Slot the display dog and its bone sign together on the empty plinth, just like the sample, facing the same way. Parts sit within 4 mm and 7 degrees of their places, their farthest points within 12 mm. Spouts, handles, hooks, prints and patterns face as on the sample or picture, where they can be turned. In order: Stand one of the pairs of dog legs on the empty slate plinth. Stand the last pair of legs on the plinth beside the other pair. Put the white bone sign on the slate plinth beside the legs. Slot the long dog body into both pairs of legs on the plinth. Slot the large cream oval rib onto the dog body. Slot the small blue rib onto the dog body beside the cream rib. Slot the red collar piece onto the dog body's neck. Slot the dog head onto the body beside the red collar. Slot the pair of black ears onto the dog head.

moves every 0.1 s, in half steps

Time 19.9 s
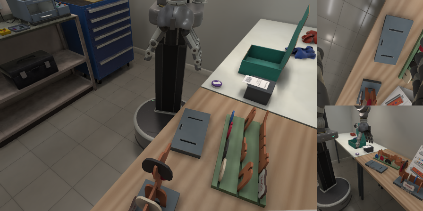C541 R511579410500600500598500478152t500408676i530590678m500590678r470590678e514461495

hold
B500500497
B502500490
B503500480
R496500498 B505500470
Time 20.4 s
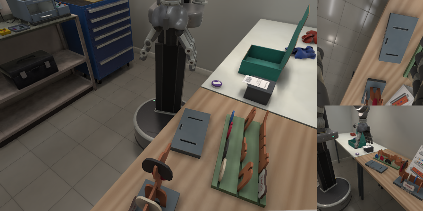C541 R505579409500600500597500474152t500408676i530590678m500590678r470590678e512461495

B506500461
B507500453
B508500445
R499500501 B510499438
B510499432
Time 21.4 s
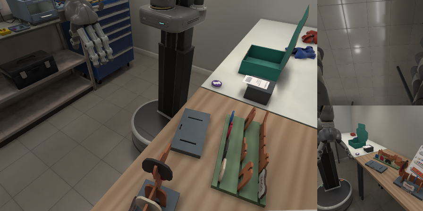C541 R428579426500600500572500431152t500408676i530590678m500590678r470590678e477461497

B512499423
B512499426
R500500500 B511499430
B510499436
B509499442
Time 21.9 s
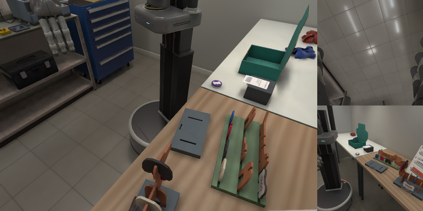C541 R393580449500600500551500414152t500408676i530590678m500590678r470590678e459461505

B507499449
R501500499 B506499457
B505499466
B504500475
R501500499 B503500484
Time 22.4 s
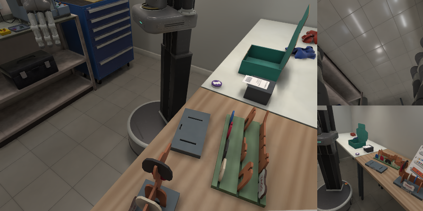C541 R378580465500600500539500408152t500408676i530590678m500590678r470590678e450461511

R503498497
B502500503
B505500511
B510500520
B514500528
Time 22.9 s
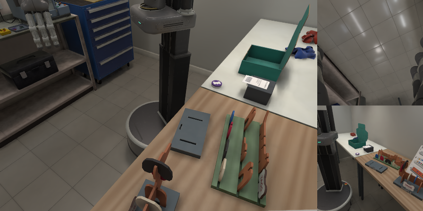C541 R378579459500600500542500409152t500408676i530590678m500590678r470590678e449461509

R500502497 B517500536
B521501543
B525501550
B528501555
R499500499 B531502561
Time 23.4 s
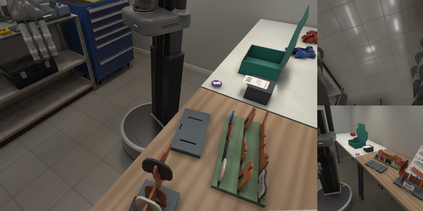C541 R384580431500600500557500418152t500408676i530590678m500590678r470590678e444461495

B533502568
B535502571
B537503574
R500500500 B540503579
B541503579
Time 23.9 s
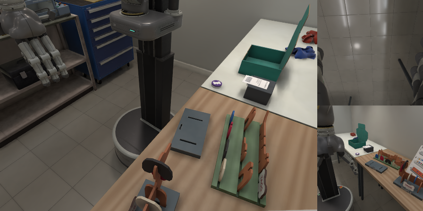C541 R403579391500600500578500437152t500408676i530590678m500590678r470590678e443461470

B541503581
B541504582
B542504582
R503500500 B542504580
B540503577
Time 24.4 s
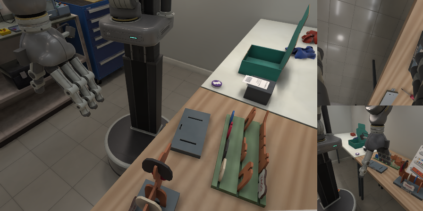C541 R437580354500600500594500465152t500408676i530590678m500590678r470590678e450461442

B539503575
B538503574
B536503570
B534503564
B531502558
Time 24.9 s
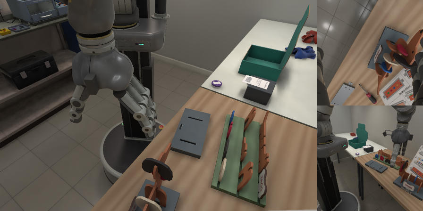C541 R474580333500600500600500492152t500408676i530590678m500590678r470590678e463461420

R499498501 B528502553
B525502549
B522502542
R499500501 B518502534
B514501526
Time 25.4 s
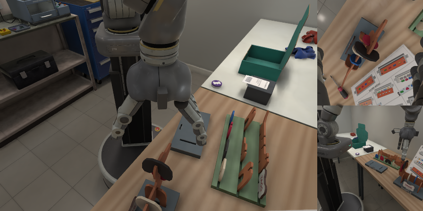C541 R498580325500600500600500508152t500408676i530590678m500590678r470590678e475461408

B510501519
R497498500 B506501513
R497498500 B502501507
hold
R499500501
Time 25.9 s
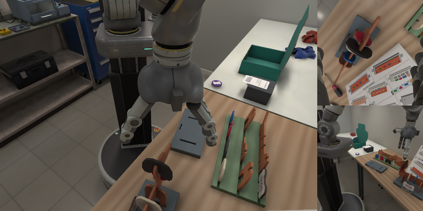C541 R502579324500600500599500511152t500408676i530590678m500590678r470590678e477461406

hold
hold
hold
hold
hold
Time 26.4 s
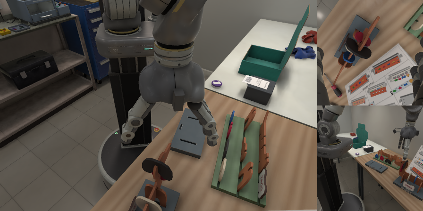C541 R503579324500600500599500511152t500408676i530590678m500590678r470590678e477461406

R510500513506498497500
R523498530511496495500
R538496549519494491500
R549496564523494487500
R554498572527494485500
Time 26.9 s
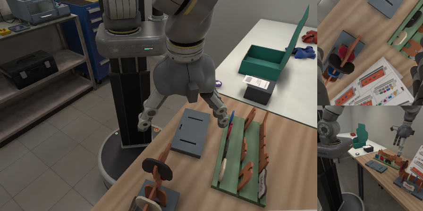C541 R512579336508599515598490515152t500408676i530590678m500590678r470590678e477461406

R556498577530494485500
R556498574530494488500
R553498568529494490500
R541500552522496491500
R527500535516498493500
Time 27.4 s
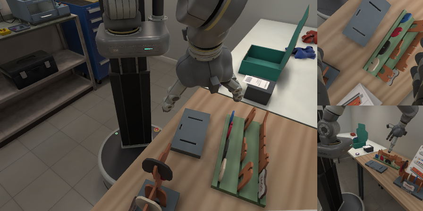C541 R526578354516591538596477516152t500408676i530590678m500590678r470590678e478462404

R511500517
R503500506
hold
hold
R509508492497506500500t500504500i500496500m500496500r500496500
R520514484494510500500t500512500i500488500m500488500r500488500
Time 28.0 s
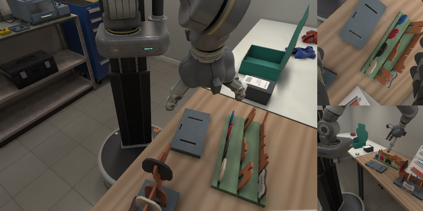C541 R528579354518591538596476513152t500410676i530588678m500588678r470588678e478463403

R529518481493512501500
R532520478491514503500t500510499i500489499m500489499r500489499
R533520477489516502500t500508499i500490499m500490499r500490499
R532520478489516502500t500507500i500489500m500489500r500489500
R532522478489516502500t500506500i500488500m500488500r500488500
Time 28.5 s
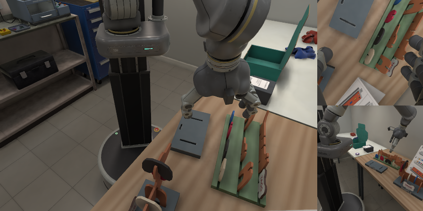C541 R537585348520594528598479502122t500424676i530569678m500569678r470569678e482465401

R532522478489516502500t500507500i500487500m500487500r500487500
R532520478491516503500t500507500i500488500m500488500r500488500
R532520478491516503500t500508499i500488500m500488500r500488500
R530522477490516504500t500509499i500488500m500488500r500488500
R533522477490514504500t500510499i500488500m500488500r500488500
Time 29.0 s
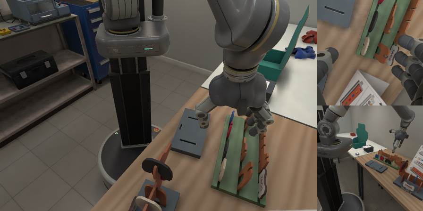C541 R546591341520597517598482488093t500435676i530551678m500551678r470551678e489468399

R533522477490514504500t500510500i500488500m500488500r500488500
R532524478490516504500t500511500i500488500m500488500r500488500
R533526477490516504500t500511500i500488500m500488500r500488500
R533528480491516505500t500511500i500488500m500488500r500488500
R532530478490516507500t500512500i500488500m500488500r500488500
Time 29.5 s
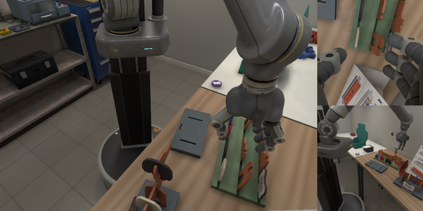C541 R555599335517598506596486475062t500449676i530534678m500534678r470534678e497473398

R533532477490516507500t500512500i500488500m500488500r500488500
R532536478491516505500t500512500i500488500m500488500r500488500
R530540480491514505500t500512500i500495500m500495500r500495500
R528544480493512504500t500512500i500495500m500495500r500495500e545534499
R522546485496512504500t500512500e541534497
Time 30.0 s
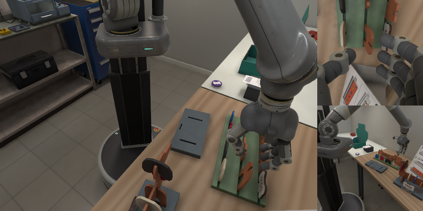C541 R563610329511599498592489463033t500465676i530522678m500522678r470522678e509481396

R516542491496508504500t500512500
R509536495496504501500t500502500i500498500m500498500r500498500
R500522497t500511497i500493498m500493498r500493498
Rt500505500i500500499m500500499r500500499
Rt500510497i500496498m500496498r500496498
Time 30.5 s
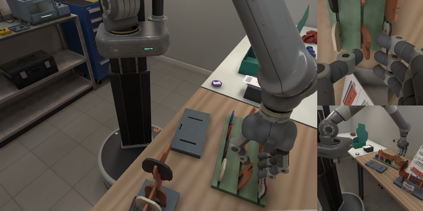C541 R565616328510599496591489460017t500477675i530518677m500518677r470518677e514487395

Rt500500501i500503501m500503501r500503501
R500502500t500502499i500500501m500500501r500500501
R500514500t500498501i500503501m500503501r500503501
R500526500t500501502i500498501m500498501r500498501
R497532500t500502501i500496500m500496500r500496500
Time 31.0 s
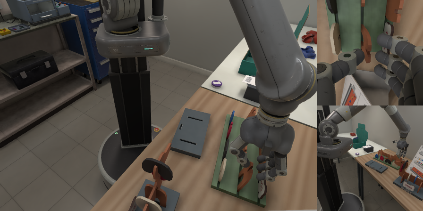C541 R565620328510599496591489460017t500478675i530519678m500519678r470519678e515488394

R493530501t500503501
R489524505t500505500i500495500m500495500r500495500
R487516507i500495500m500495500r500495500
R491508505t500505500
Rt500505500i500495500m500495500r500495500
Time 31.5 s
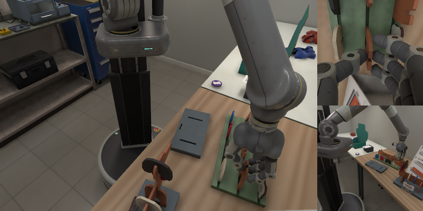C541 R562625329510599495591489460004t500484676i530512678m500512678r470512678e515490392

Rt500505500i500495500m500495500r500495500
Rt500501500i500499500m500499500r500499500
R500498500t500505498i500498499m500499499r500498499
R500482500t500509496i500497498m500497498r500497498
R500460503t500512494i500495497m500495497r500495497
R495434513500506500500t500511495
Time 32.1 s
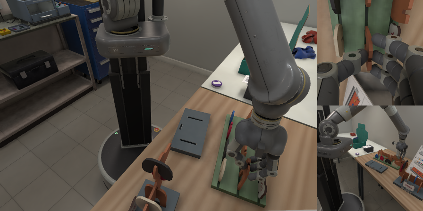C541 R563621329510599495591489460001t500486676i530510678m500510678r470510678e514487394

R491418522500514500500t500511496i500493498m500494498r500494498
R488420536500524500500t500511496i500493498
R483436549501532501500
R481454556501534501500
R480470557501534501500
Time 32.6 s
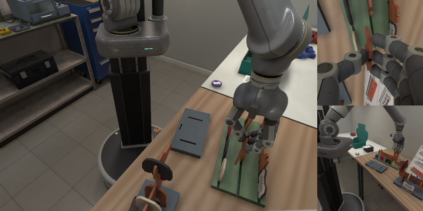C541 R559602340509599493579488440001t500486676i530510678m500510678r470510678e509472409

R480480557501536501500
R481486556501536501500
R481492556501534501500
R481494556500534500500
R480496557500536500500
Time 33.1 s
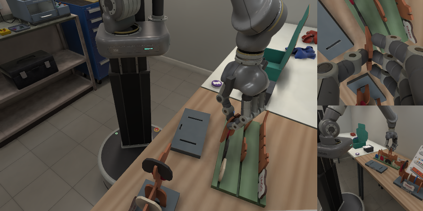C541 R553599356506599491554489417001t500486676i530510678m500510678r470510678e507464422

R478498556501536501500
R481500556501534501500e501486545
R483500555500534500500
R481502556500534500500
R480502557501534501500
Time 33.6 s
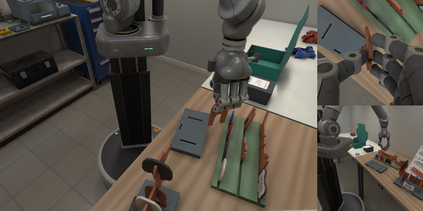C541 R548598371503599489524489403001t500486676i530510678m500510678r470510678e505459435

R480504557501536501500
R481508556500536503500
R481512556500534503500
R481516556500534500500
R481524556500536500500
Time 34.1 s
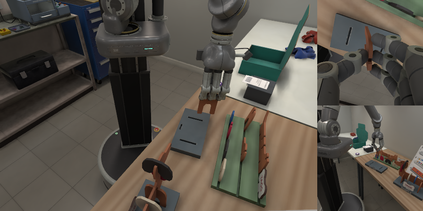C541 R543601387499599489490489401001t500486676i530510678m500510678r470510678e504457444

R480534555500534500500
R483554549501530501500
R486568541501526501500
R491560525500516500500
R495542510
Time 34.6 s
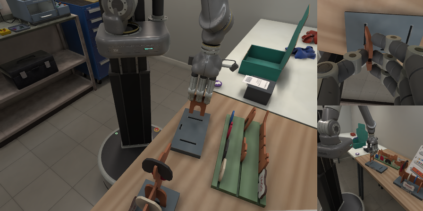C541 R538616399495599489465489407001t500486676i530510678m500510678r470510678e513461447

R497522503501502499500
hold
hold
hold
R500508500
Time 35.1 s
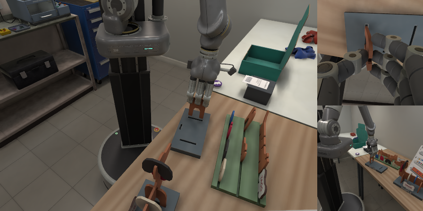C541 R538618399496599490464489407001t500486676i530510678m500510678r470510678e515463445

R500516497497498500500
R500518497
R500516500
R500516500
R500516500
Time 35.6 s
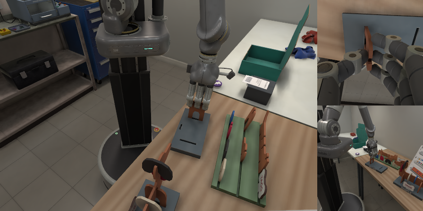C541 R538623399496599489465488407001t500486676i530510678m500510678r470510678e519466443

R500510500
hold
hold
Rt500508496i500495498m500496498r500495498
R500500500t500503499i500498499m500498499r500498499
Rt500499500i500501500m500501500r500501500
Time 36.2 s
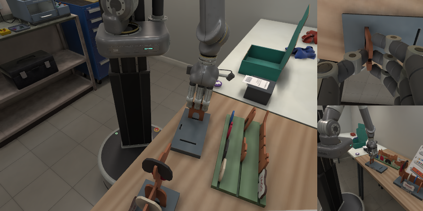C541 R538624399496599489465488407001t500486676i530510678m500510678r470510678e520466443

Rt500498500i500502500m500502500r500502500
R500500500t500497500i500503500m500504500r500504500
Rt500496500i500504500m500505500r500505500
Rt500495500i500506500m500505500r500505500
Rt500497500i500504500m500504500
hold
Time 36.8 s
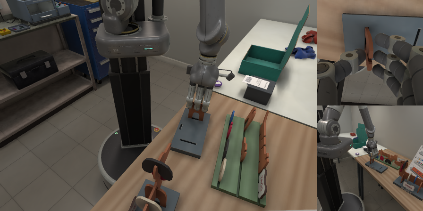C541 R538624399496599489465488407013t500480676i530517678m500516678r470516678e520466443

Ri500501500
hold
hold
hold
hold
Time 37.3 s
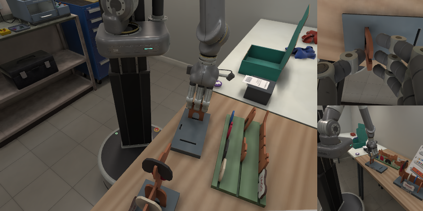C541 R538624399496599489465488407014t500480676i530517678m500517678r470517678e520466443

R500496500
R500480500
R500464500500498500500t500497500i500503500m500503500r500503500
R513454499500488500500
R527454497500478500500r500503500
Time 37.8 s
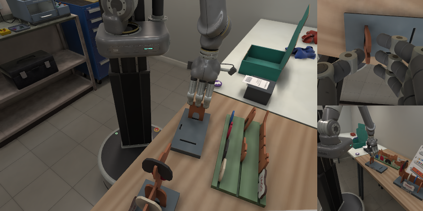C541 R539617399497599489469488406017t500479676i530519678m500519678r470519678e515462446

R537466493501472501500
R543482493501466501500
R544494491500464500500
R544498491500464500500
R543500493500464500500
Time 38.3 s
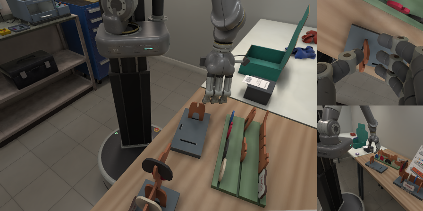C541 R551612397500599488500488401020t500477676i530520678m500520678r470520678e513462445

R541500491501466499500
R541500491501466499500
R541500491500464500500
R543500493500464500500
R545500493501466499500
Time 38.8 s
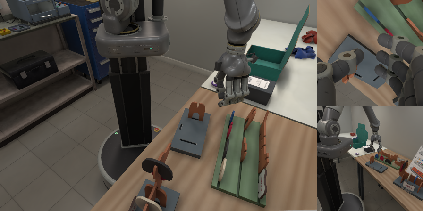C541 R563613395503599490533489406020t500477676i530520678m500520678r470520678e516464440

R544500491500466497500
R541500491499464499500
R543500493500464500500
R543500493500466500500
R543500490500466500500e513514482
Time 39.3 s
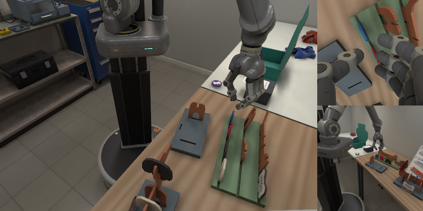C541 R575613393506599491563489423020t500477676i530520678m500520678r470520678e519467434

R541502491501464499500e512516481
R543504493501464499500e511516476
R541504491500466500500
R541506491500466500500
R538510494501468499500
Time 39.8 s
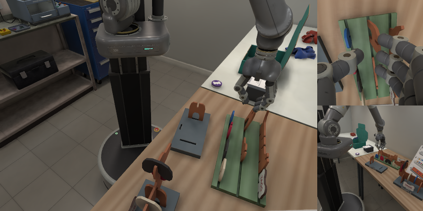C541 R587614390508599494585490448020t500477676i530520678m500520678r470520678e523473428

R530512494500476497500
R519512496499484499500
R508508500
hold
hold
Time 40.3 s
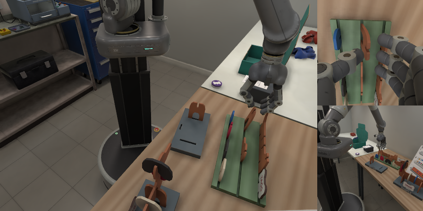C541 R592616390510599495591489460020t500477676i530520678m500520678r470520678e525476425

hold
hold
R499514499
R499528499t500505500i500495500m500496500r500495500
R497532500i500494500m500495500
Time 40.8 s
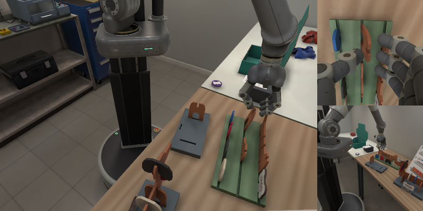C541 R592619389510599495591489460019t500478676i530520678m500520678r470520678e526477424

R491530503t500505500m500495500r500495500
R487524507t500505500i500494500m500495500r500494500
R487518507t500505500i500494500m500495500r500495500
R491508503t500505500i500494500m500495500r500494500
R496502501t500505500i500494500m500495500r500494500
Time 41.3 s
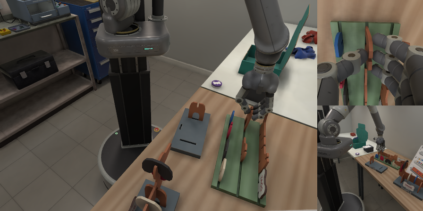C541 R589625390510599495591489460004t500485676i530511679m500512678r470512678e528479423

Rt500500499i500499500m500495500r500499500
Rt500503499i500497499m500499500r500498499
R500498500t500508497i500496498m500498499r500496498
R500482500t500513495i500494497m500497498r500494498
R499460499t500513494i500493497m500495497r500494497
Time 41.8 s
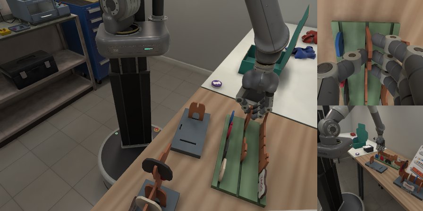C541 R589624390510599495591489460001t500486676i530510679m500510678r470511679e527478423

R492434497500506500500t500513494m500494497r500493497
R480418494500514500500t500512495i500492497
R466420488500524500500
R454436486501530501500
R451454483501534501500
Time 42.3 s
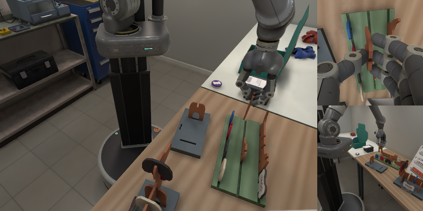C541 R582604388509599494583489445001t500486676i530510679m500510678r470510678e515466429

R451470483500536500500
R448480483500536500500
R450486481501534501500
R450490481500534503500
R451494483499534501500
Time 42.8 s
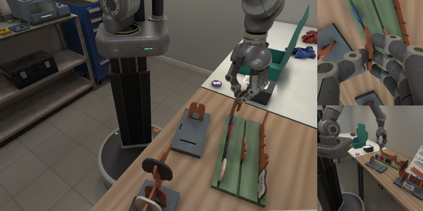C541 R568599383507599491560489421001t500486676i530510679m500510678r470510678e508461433

R451498483500534500500
R450498481500536500500
R448500483500536503500
R452500484500534503500
R451500483500534500500
